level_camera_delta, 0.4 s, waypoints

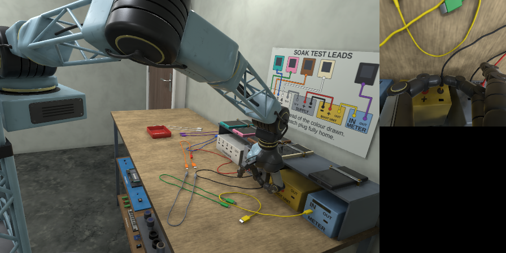R 292 448 731, 15 97 21, -48 -11 87, 3, tips 0 -16 158, 30 95 177, 0 10 161, -30 94 176. Base. Camera 489, 2 32 95, 100 -7 0

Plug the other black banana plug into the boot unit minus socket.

R510504504500500500497t500508495i500500500m500487492r500500500 B500500500
